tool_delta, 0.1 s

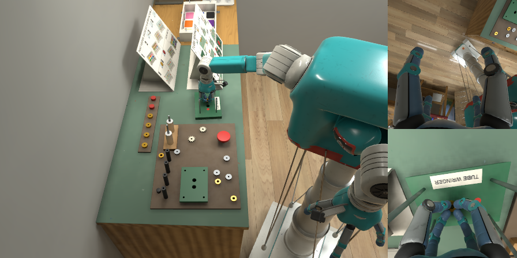R 3 1126 1122, 0 100 1, -79 1 -61, 11, tips 0 -12 121, 12 0 122, 0 12 122, -14 0 122. L 276 658 264, 0 100 0, -88 0 48, 126, tips 0 73 123, 73 0 123, 0 -73 123, -73 0 123. Base. Camera 1165, -4 77 64, 100 6 0

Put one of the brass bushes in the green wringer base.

R500499500500500490489t500508495i483500490m500485491r516500491 L500500500 B500500500
